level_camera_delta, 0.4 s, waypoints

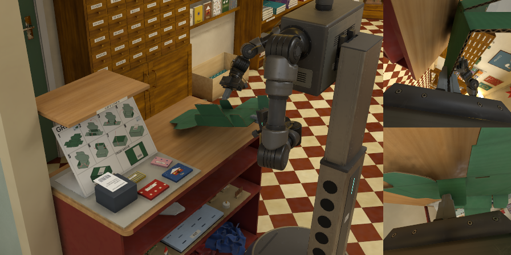R 156 1102 2201, -42 64 -64, 76 -13 -64, 0. L 276 1080 1978, -43 28 86, -24 -95 19, 3. Base. Camera 1213, 0 50 87, 100 0 0

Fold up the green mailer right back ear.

R480513472500500500500 L501503500507501508497 B500500500
